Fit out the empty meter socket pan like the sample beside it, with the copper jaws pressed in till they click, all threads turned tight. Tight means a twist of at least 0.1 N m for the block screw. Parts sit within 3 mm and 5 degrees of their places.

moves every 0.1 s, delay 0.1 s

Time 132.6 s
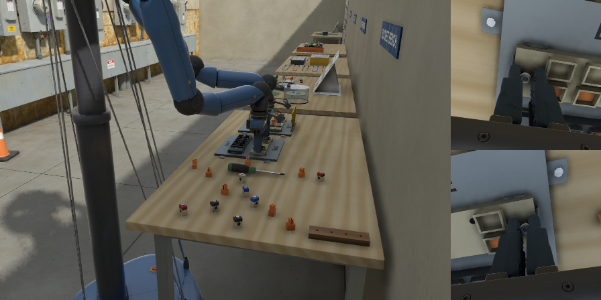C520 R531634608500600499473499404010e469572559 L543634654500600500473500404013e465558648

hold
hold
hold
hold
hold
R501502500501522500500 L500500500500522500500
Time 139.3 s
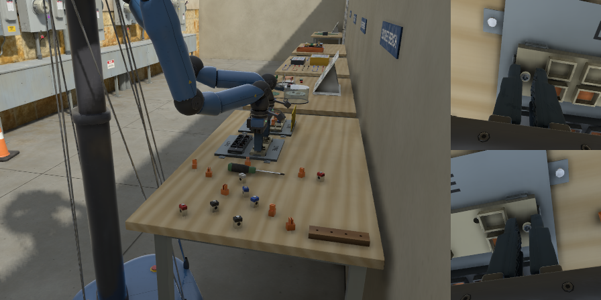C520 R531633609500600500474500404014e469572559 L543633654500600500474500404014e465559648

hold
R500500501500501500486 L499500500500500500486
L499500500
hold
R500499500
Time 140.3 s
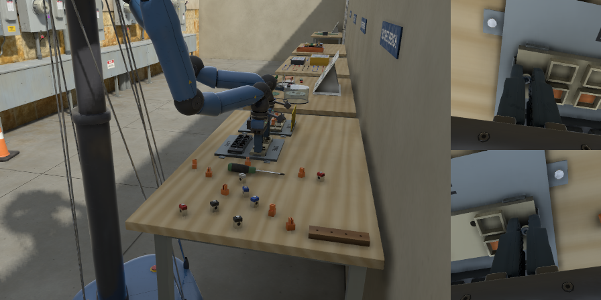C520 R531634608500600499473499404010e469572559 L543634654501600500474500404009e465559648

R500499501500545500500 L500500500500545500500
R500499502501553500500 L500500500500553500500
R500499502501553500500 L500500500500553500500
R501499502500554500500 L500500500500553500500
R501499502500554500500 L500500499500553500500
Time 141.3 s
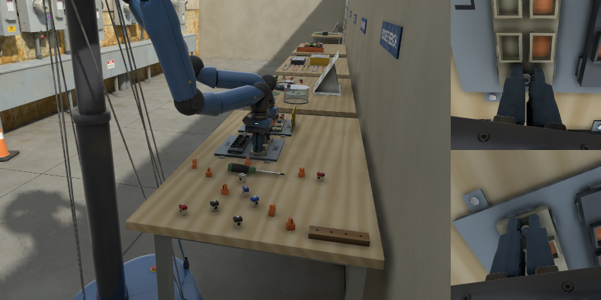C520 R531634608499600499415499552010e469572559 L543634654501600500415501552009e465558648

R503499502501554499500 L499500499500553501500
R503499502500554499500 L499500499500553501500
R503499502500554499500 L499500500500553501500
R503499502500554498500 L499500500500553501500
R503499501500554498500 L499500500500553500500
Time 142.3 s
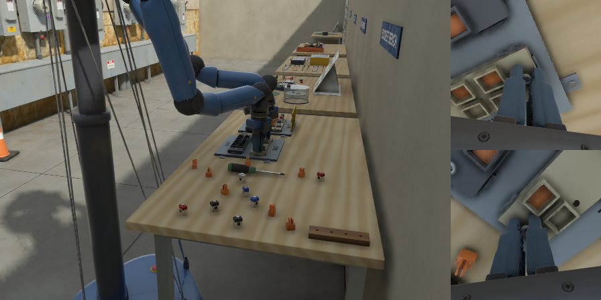C520 R531634609499600500584501554010e469572559 L543634654500600500584500554009e466558648

R503499500500551499500 L499500500500550500500
R502499500500533499500 L499500500501531500500
L499500500500511500500
R502499499
hold
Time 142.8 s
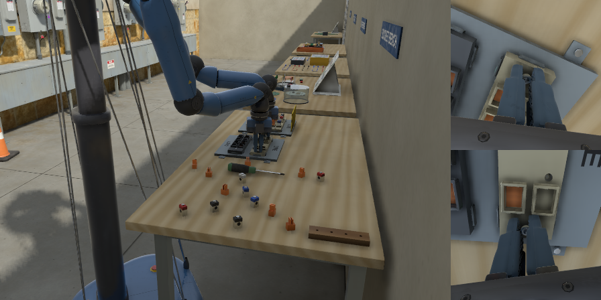C520 R531634609499600501600501499010e469572559 L543634654500600500600500499009e465558648

R502499499499501499510 L499500500500499500510
R502499499499501499505 L499500500500499500504
R502499499500500499500
hold
hold
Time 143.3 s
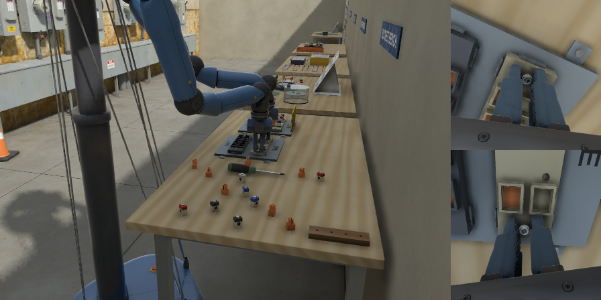C520 R531634609500600500600500499015e469572559 L543634654500600500600500499013e465558648

hold
R500499500 L501498500
R500495500 L501494500
R500491500500496500500 L500491500500497500500
R500493500500478500500 L499494500500478500500
R500497500500458500500 L500498500500457500500
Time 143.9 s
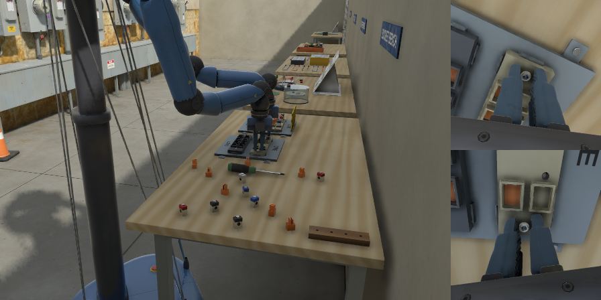C520 R531632608500600500600500501015e469572559 L543632654500600500600500501013e465559648

R500499500500449500500 L500499500500449500500
R500500500500447500500 L500499500500447501500
R500500500500446500500 L500500500500447501500
R499500500500446500500 L501500500500447500500
R499500500500447500500 L500500499500446500500
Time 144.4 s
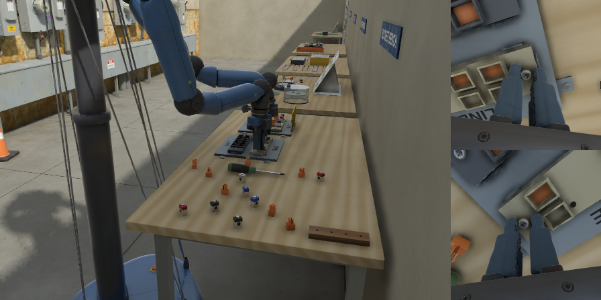C520 R532632609500600500560500580015e469572559 L543631654499600500560501580013e465558648

R499500500500447500500 L499499499500446500500
R500500500500447500500 L499499500500447500500
R500499500500446500500 L500500500500447500500
R500499500500447500500 L500500500500447500500
R500500500500447500500 L500500500500447500500
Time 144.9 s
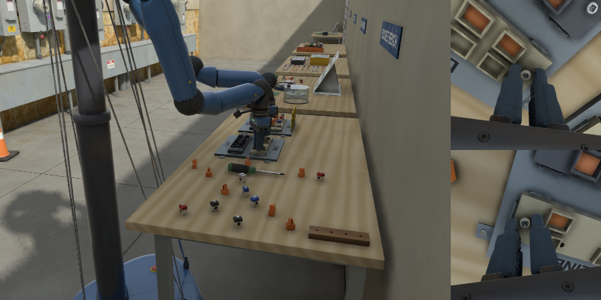C520 R531632609500600500464500593015e469572559 L543632654500600500464500593013e465559648

R500500500500447500500 L500500500500447500500
R500500500500447500500 L500499500500447500500
R500499500500447499500 L500499500500447500500
R500499500500446499500 L500500500500447500500
R500500500500446500500 L500500500500447500500
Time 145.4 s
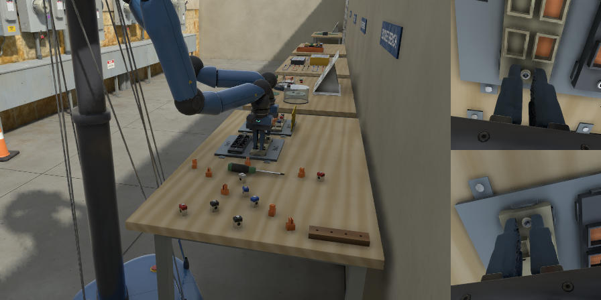C520 R532632609500600500402500519015e469572559 L543632654500600500402500519013e465559648

R500500500500447500500 L500499500500446500500
R500500499500447500500 L500499500500447500500
R499500499500447500500 L500500500500447500500
R499500500500447500500 L500500500500447500500
R500500500500450500500 L500500500500451500500
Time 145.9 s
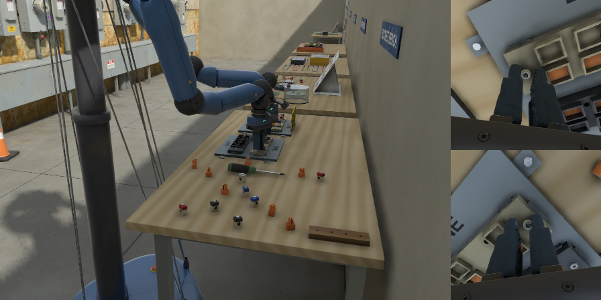C520 R531632608500600500432500427015e469572559 L543632654500600500432500427013e465559648

R500504500500469499500 L499504500500469500500
R500508500500490499500 L499508500
R500506500 L499506500
R500502500 L500502500
hold
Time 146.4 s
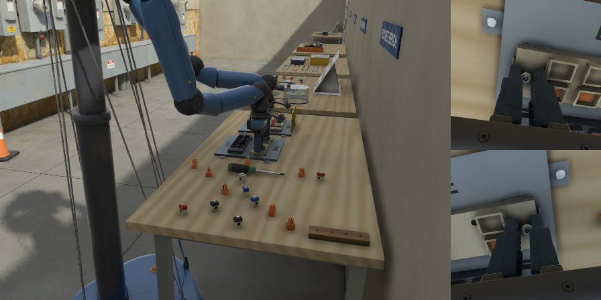C520 R531634608500600500473500404015e469572559 L543634654500600500473500404013e465558648

R499500500500500500486 L500500500500500500486
hold
hold
hold
hold
hold
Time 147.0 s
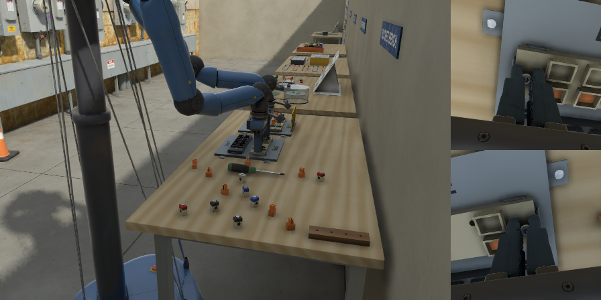C520 R531634608500600499473500404010e469572559 L543634654500600500473500404010e465558648

hold
hold
R501499501500522500500 L500500500500522500500
R501499501500545500500 L500500500500545500500
R501499501501553500500 L500500500500553500500
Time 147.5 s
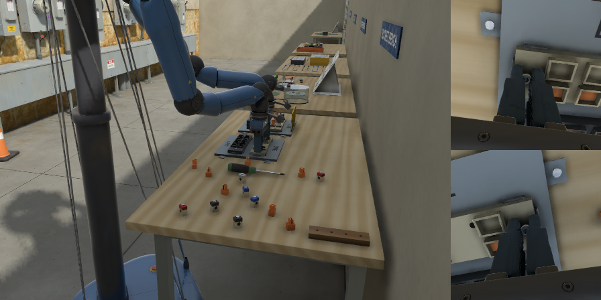C520 R531634608500600499461499408010e469572559 L543634654500600500460500408009e465558648

R501499502501554500500 L500500500500553500500
R501499502500554500500 L500500500500553500500
R501499502500554499500 L500500500500553500500
R501499502500554499500 L500500500500553500500
R502499502501554500500 L500500500500553500500
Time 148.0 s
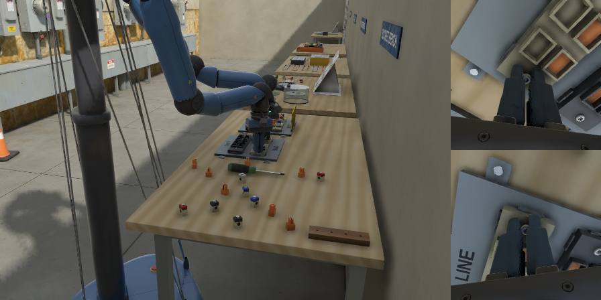C520 R531634608500600499401499484010e469572559 L543634654500600500401500484009e466558648

R502499502501554499500 L499500500500554500500
R502499502501554499500 L499500500500554500500
R502499502501554499500 L499500500500553500500
R502499502500554499500 L499500500499553500500
R503499502500554499500 L499500500500553501500
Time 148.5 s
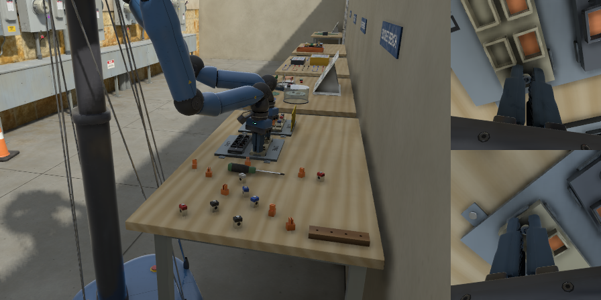C520 R531634608499600500426500568010e469572559 L543634654500600500427500569009e465558648

R503499502500554499500 L499500500500553501500
R503499501500554499500 L499500500500553500500
R503499501500554499500 L499500500500553500500
R503499501500555499500 L499500500500554501500
R503499501500555498500 L499500500500554501500
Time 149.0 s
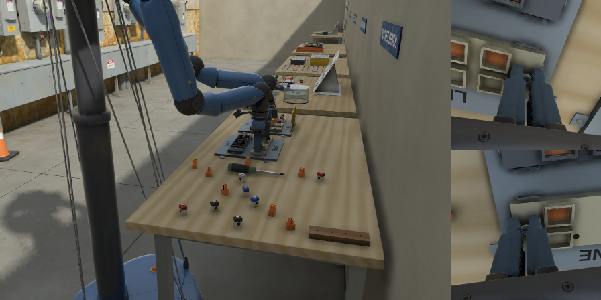C520 R531634608499600500528501596010e469572559 L543634654501600500529500596009e465558648

R503499501500554498500 L499500500500553501500
R503499500500554499500 L499500500500553500500
R503499500500554499500 L499500500500554500500
R502499500500550499500 L499500500500550500500
R502499500500532499500 L499500500500531500500
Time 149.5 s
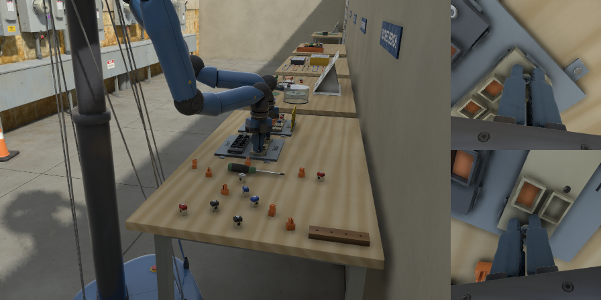C520 R531634609499600500596501527010e469572559 L543634654500600500597500525009e465558648

R502499500500512499500
hold
hold
R502499500500500499510 L499500500500500500510
R502499500500500499505 L499500500500500500505
hold
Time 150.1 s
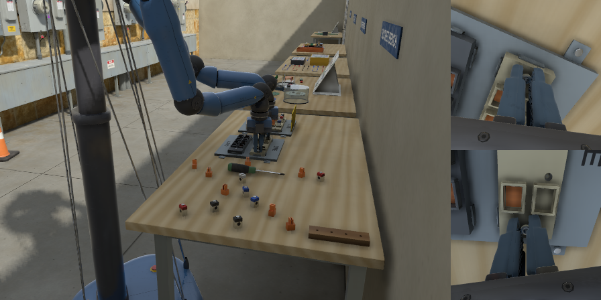C520 R531634609499600500600501499010e469572559 L543634654500600500600500498009e465558648

hold
hold
hold
hold
hold
